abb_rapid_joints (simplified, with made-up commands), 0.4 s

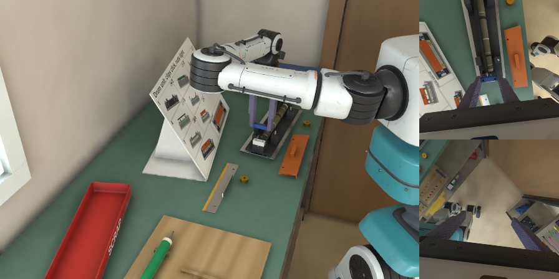R joints -1 114 34 121 -51 102 -136, 290 -331 321, 0 0 -100, 0 -100 0, 128. L joints 100 63 -104 116 92 -84 10, 406 288 99, 0 0 -100, -66 -75 0, 45. Torso joints 362. Base. Camera -620 752 782, 80 -24 -55, -28 -96 1
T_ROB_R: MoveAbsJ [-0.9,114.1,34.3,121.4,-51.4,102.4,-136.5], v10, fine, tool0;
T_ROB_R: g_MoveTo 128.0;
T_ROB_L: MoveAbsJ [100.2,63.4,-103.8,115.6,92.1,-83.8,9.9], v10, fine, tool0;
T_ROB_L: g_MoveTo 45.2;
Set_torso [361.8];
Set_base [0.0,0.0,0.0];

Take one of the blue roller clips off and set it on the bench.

T_ROB_L: MoveAbsJ [99.9,61.9,-103.5,113.1,92.5,-83.8,11.7], v30, fine, tool0;
T_ROB_L: g_MoveTo 35.3;
